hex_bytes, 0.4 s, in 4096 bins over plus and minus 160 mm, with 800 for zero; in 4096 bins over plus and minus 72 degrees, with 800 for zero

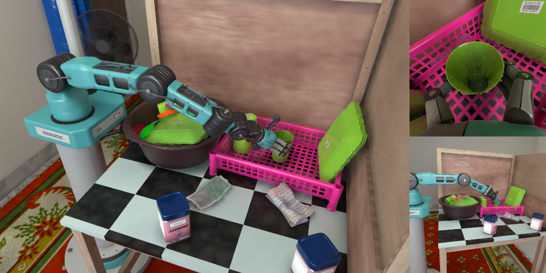R 276 683 905, 76 57 31, 38 0 -93, 62, tips 0 -41 122, 19 35 123, 0 36 123, -19 32 123. Camera 775, -1 58 81, 100 1 0

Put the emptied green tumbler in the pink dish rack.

8057FF7FB8008008005DC8007C47FF8008408018008408008008417FF
